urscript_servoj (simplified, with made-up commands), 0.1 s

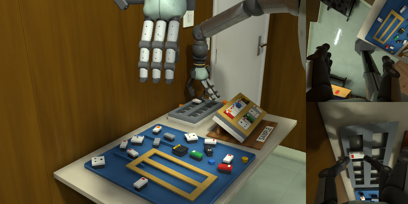R joints 85 67 -119 59 -57 15 -69, 477 -645 84, 2 0 -100, -92 40 -2, 34, tips 0 -27 145, 23 103 129, 0 24 147, -23 103 129. L joints -26 137 49 124 -74 40 -110, 418 245 456, 0 0 -100, 0 -100 0, 126, tips 0 76 145, 23 -74 147, 0 -74 147, -23 -74 147. Torso joints 891. Base. Camera 279 813 598, 27 -90 -35, -96 -28 -2
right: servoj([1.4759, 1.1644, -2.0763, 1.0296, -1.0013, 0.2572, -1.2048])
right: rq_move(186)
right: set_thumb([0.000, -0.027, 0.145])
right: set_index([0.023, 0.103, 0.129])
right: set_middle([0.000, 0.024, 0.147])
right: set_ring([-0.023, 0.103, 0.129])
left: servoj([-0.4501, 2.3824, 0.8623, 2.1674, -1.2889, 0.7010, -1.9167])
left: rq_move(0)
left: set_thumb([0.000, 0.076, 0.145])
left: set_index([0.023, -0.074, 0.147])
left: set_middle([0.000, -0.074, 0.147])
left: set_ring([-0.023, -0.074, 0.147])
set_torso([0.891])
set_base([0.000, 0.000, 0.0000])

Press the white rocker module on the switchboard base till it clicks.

right: servoj([1.4774, 1.1912, -2.0674, 1.0746, -0.9787, 0.2221, -1.1903])
right: rq_move(207)
right: set_thumb([0.000, -0.024, 0.144])
right: set_middle([0.000, 0.020, 0.146])
left: servoj([-0.4507, 2.3828, 0.8620, 2.1665, -1.2887, 0.7006, -1.9173])
set_base([0.000, 0.000, 0.0005])
